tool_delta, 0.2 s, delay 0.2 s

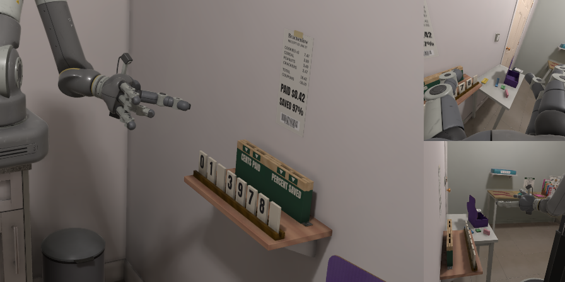R -87 531 1652, 86 10 -49, -48 -14 -87, 140, tips 0 -83 177, 30 122 160, 0 80 179, -30 122 160. Camera 1734, 2 35 94, 100 -6 0

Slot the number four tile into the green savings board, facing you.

R503479504505484540473t500512499i500503497m500482499r500503497
